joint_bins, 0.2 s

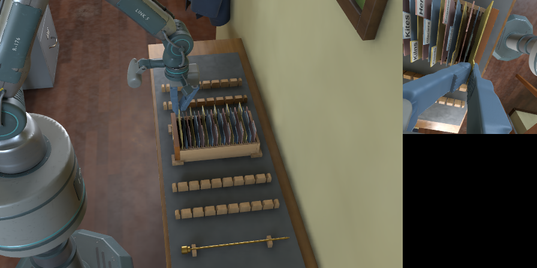R joints -5 23 118 2 40 -79, 493 47 132, -1 2 -100, -99 13 1, 1. Torso joints 221. Base. Camera 305 -898 1041, 18 66 -73, 97 -26 1

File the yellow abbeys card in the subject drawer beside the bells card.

126 135 129 123 120 134 0 128 128 128 128
